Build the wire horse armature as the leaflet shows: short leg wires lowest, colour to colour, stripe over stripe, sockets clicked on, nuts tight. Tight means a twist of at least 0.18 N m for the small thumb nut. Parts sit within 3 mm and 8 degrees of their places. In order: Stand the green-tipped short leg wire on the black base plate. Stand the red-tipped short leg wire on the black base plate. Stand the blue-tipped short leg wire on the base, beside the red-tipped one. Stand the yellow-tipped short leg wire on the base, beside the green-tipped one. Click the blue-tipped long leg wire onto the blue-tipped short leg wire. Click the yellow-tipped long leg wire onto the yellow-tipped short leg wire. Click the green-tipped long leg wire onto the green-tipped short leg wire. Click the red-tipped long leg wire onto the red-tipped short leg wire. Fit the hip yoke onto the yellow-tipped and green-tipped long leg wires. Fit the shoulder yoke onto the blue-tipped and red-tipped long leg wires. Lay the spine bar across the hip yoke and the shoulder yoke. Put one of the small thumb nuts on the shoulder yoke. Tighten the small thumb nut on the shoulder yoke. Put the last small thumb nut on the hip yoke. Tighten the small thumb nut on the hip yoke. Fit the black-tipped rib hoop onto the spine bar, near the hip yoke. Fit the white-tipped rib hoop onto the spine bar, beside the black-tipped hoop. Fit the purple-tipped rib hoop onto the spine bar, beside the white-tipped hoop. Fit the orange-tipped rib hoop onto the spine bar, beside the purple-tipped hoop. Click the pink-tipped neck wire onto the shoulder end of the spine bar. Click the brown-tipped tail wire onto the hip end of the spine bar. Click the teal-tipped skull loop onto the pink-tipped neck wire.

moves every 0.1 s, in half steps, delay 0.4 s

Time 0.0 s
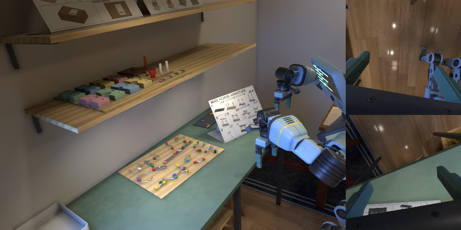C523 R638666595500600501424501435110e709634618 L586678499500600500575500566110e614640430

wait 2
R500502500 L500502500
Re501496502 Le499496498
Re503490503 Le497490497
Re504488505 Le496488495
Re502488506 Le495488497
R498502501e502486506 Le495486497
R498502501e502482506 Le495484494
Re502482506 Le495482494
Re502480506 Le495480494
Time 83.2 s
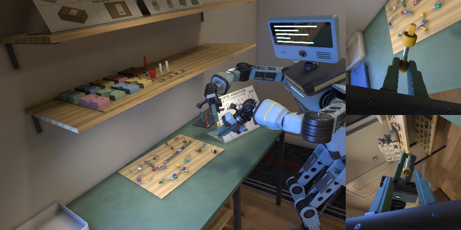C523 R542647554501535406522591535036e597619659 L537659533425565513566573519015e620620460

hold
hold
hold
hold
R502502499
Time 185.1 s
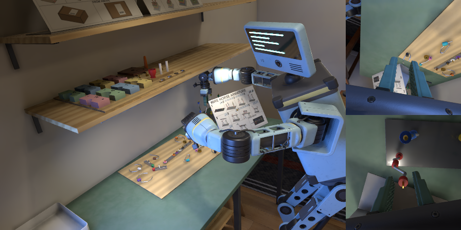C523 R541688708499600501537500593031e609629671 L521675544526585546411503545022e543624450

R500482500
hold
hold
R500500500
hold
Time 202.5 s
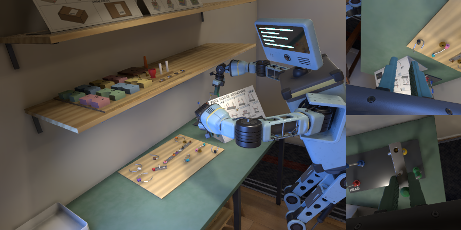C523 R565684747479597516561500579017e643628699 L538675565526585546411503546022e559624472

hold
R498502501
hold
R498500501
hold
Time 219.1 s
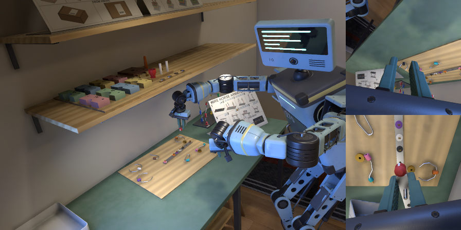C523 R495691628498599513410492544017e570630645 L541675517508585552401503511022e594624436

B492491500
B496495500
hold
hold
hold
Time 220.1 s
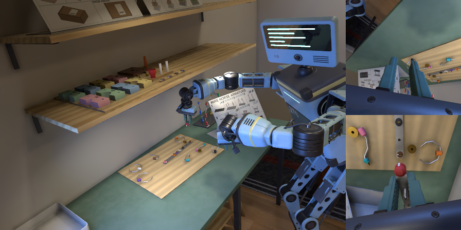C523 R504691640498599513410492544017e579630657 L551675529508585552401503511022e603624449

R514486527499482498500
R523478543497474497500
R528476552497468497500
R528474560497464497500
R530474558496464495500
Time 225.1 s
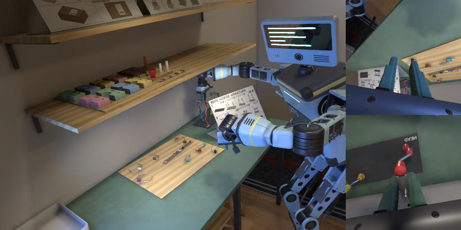C523 R537684711500600501439501421017e614628700 L551675529508585552401503511022e603624449

R498522501
R498526501
R498502501
hold
hold
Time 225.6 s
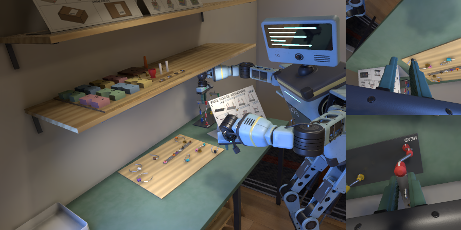C523 R537685711500600501439500420017e614628700 L551675529508585552401503511022e604624449

hold
hold
R498502501499500498517
hold
hold
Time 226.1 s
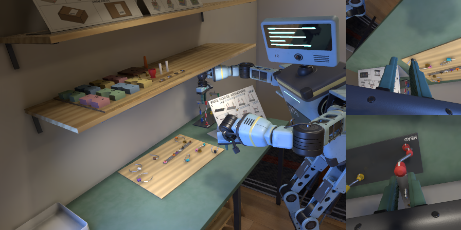C523 R537685711500600501439501420017e614629700 L551675529508585552401503511022e603624449

R500500500500500500500
R502492499
R502472499
R499454496500504500500
R501456486500516503500
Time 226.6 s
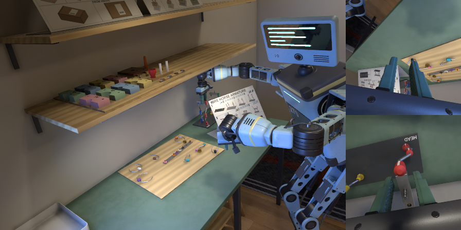C523 R537686711500600500439501420034e614629700 L551675529508585552401503511022e603624449

R507472476500528503500
R508492472500536503500
R507506474500536503500
R506512472500536503500
R504510473500536503500
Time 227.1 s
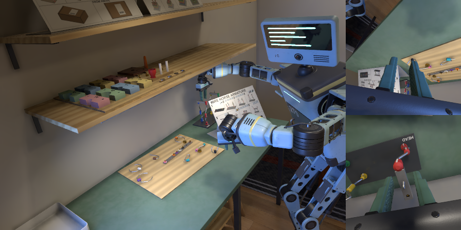C523 R537677709499600501433500426034e615626700 L551675529508585552401503511022e604624449

R502510475500536503500
R498508476500536503500
R495506478501536504500
R489504480501536507500
R484504484501536507500
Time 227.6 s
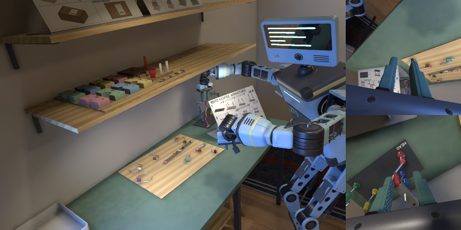C523 R539679702496600502412498452034e619627703 L551675529508585552401503511022e603624449

R479502487501536507500e486494493
R474502490502536509500e482492491
R466506494502536509500
R460518502503534510500
R451524504503534510500
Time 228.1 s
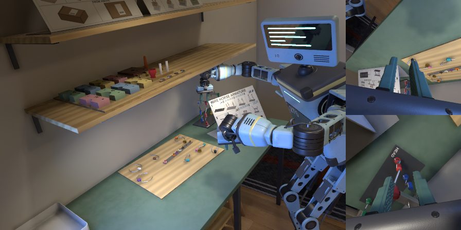C523 R537680697492600504402493484034e619628703 L551675529508585552401503511022e603624449

R445524499504536507500
R443518490504534505500
R450510484503530503500
R461500481501524502500
R472496484501516502500
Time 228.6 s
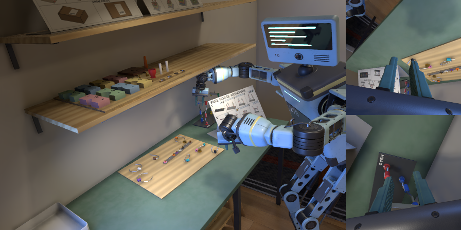C523 R526684696486598510403484516034e612628699 L551675529508585552401503511022e603624449

R482498491501510502500
R492500496
R499500498500502500500
hold
R500500500
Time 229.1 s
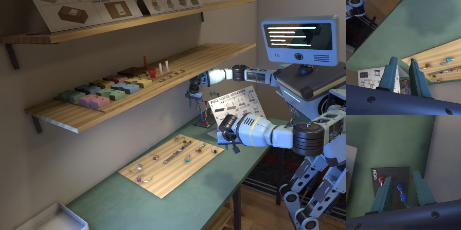C523 R515685692487598515409482537034e600628689 L551675529508585552401503511022e604624449

hold
B503503500
B507508500
B512514500
B517519500
B521523500
B525527500
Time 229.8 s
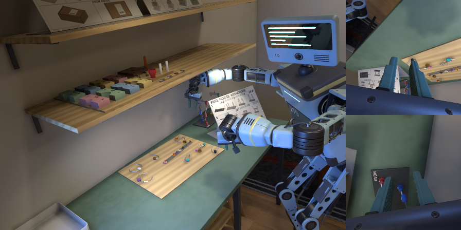C523 R514685691487598515410482539034e599628688 L551675529508585552401503511022e603624448

B527530500
B530533500
B531535501
B532537501
B533538500
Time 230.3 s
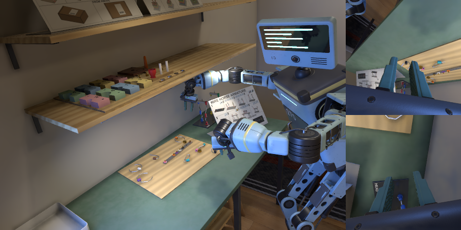C523 R507685682487598515410482539034e590628677 L543675519508585552401503511022e594624437

B533537500
B533536500
B531534500
B529532500
B526529501
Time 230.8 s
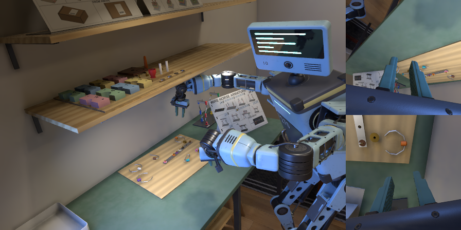C523 R489685660487598515410482539034e574628656 L526675497508585552401503511022e579624417

B523526500
B519522500
B515517500
B511512500
B507507500
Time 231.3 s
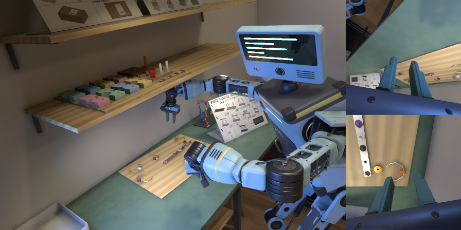C523 R475685642487598515410482539034e559628637 L512675480508585552401503511022e564624398

hold
hold
hold
hold
hold
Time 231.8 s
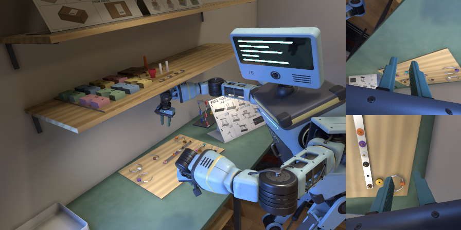C523 R467685632487598515410482539034e552628629 L504675469508585552401503511022e557624389

R509516485501506494508
R518536472502512490500
R530556457504516483500
R535566448505520481500
R537570441505524478500
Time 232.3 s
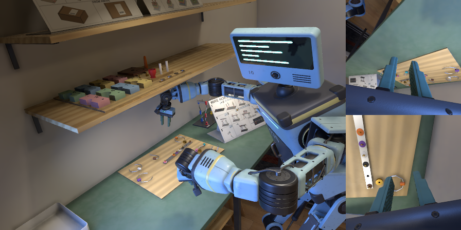C523 R467685632487598515410482539034e552628629 L504675469508585552401503511022e557624389

R538570443505524478500
R533564452503520482500
R527554467503514487500
R517540486502508493500
R509530498
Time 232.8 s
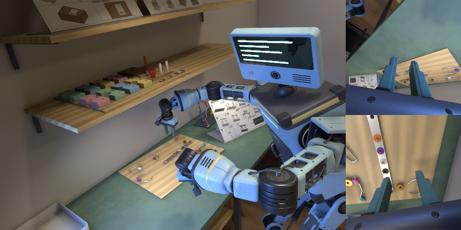C523 R475700620504598519415493553042e548634624 L504675469508585552401503511022e557624389

R503518503
hold
hold
hold
R501518502
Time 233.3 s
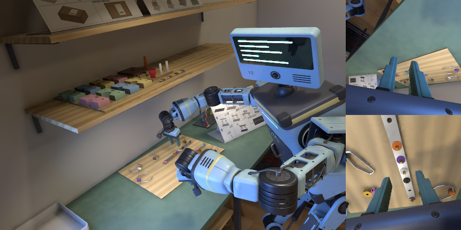C523 R481713613516596521421500562042e545640620 L504675469508585552401503511022e557624389

R505538503
R508552506
R508552509
R506542508
R504528505
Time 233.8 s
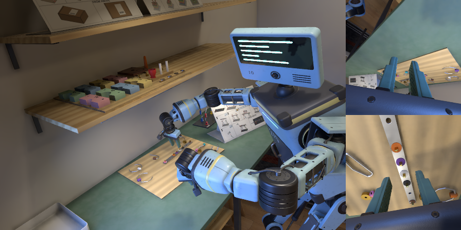C523 R482716614516597521421500562042e545641620 L504675469508585552401503511022e557624389

R503514503
hold
hold
hold
R500500500500500500460
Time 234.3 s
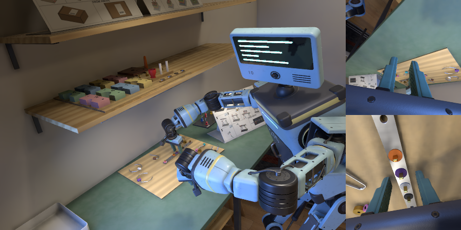C523 R483727615516596520421500562042e545646619 L504675469508585552401503511022e557624389

R500500500500500500460
R500500500500500500462
hold
hold
hold
hold
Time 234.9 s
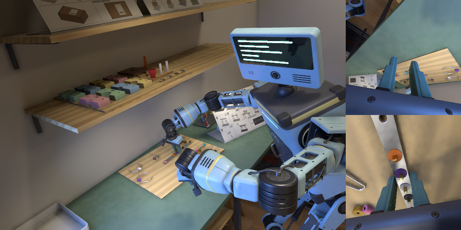C523 R483727615516597520421500562021e545646619 L504675469508585552401503511022e557624389

hold
R500478500
R497452497498500501500
R482428484495506509500
R469420469490510516500
R456418456488514520500
R451426450486518524500e496466501
R446430446486518527500
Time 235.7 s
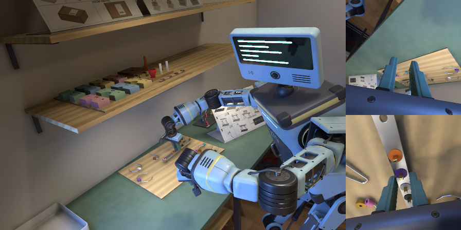C523 R483721615515597520422500562021e546644620 L504675469508585552401503511022e557624389

R447430448486518527500
R447428448486518527500
R448430450486518527500
R454438457488514523500
R464450465490512519500
